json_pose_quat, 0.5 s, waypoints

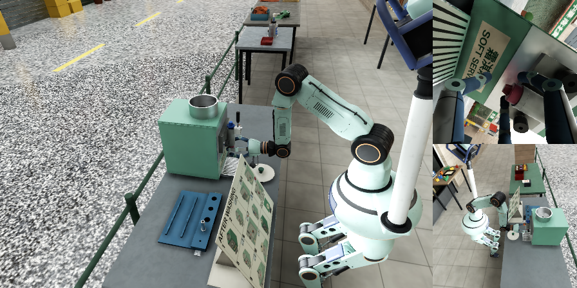R 524 -149 873, 99 0 -16, 16 -1 99, 52, tips 0 -34 147, 30 17 147, -29 16 147. Base. Camera 302 924 1714, 21 -78 -59, -97 -24 -4
{"arm": {"position": [0.524, -0.149, 0.873], "rotation": [0.456, 0.542, 0.535, 0.460], "gripper": 0.052, "thumb": [0.000, -0.034, 0.147], "index": [0.030, 0.017, 0.147], "middle": [-0.029, 0.016, 0.147]}, "base": [0.000, 0.000, 0.000]}

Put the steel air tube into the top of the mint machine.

{"arm": {"position": [0.467, -0.142, 0.864], "rotation": [0.455, 0.536, 0.589, 0.400], "gripper": 0.029, "thumb": [0.000, -0.023, 0.146], "index": [0.019, 0.011, 0.146], "middle": [-0.018, 0.011, 0.146]}}
